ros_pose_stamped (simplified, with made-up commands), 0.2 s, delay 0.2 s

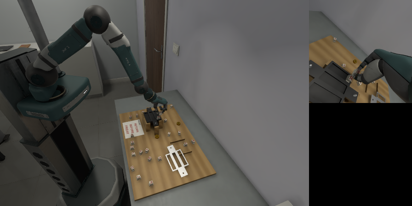R 550 238 147, 2 -2 -100, 89 45 1, 5, tips 15 32 124, 15 61 126, 7 44 72. Base. Camera 667 -475 773, -17 77 -61, 98 22 1
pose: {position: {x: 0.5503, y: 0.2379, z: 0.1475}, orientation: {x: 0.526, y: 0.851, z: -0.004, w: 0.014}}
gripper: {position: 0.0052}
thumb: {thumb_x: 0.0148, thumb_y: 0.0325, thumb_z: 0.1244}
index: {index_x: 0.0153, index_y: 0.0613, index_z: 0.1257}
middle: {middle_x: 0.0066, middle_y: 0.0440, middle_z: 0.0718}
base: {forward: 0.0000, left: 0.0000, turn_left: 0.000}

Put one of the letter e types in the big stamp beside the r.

pose: {position: {x: 0.5302, y: 0.2517, z: 0.1281}, orientation: {x: 0.513, y: 0.858, z: -0.007, w: 0.011}}
gripper: {position: 0.0000}
thumb: {thumb_x: 0.0150, thumb_y: 0.0348, thumb_z: 0.1237}
index: {index_x: 0.0153, index_y: 0.0588, index_z: 0.1245}
middle: {middle_x: 0.0066, middle_y: 0.0440, middle_z: 0.0716}
base: {forward: -0.0001, left: 0.0000, turn_left: 0.000}
